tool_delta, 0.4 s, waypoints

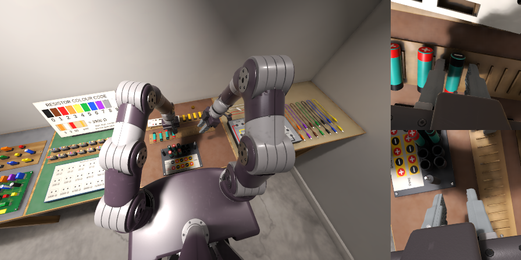R 33 599 379, -46 88 -12, -23 1 97, 30. L -144 719 429, 0 100 -1, 97 1 23, 30. Base. Camera 742, 0 85 52, 100 0 0

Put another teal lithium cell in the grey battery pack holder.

R500500500 L500500501500500500484 B500500500
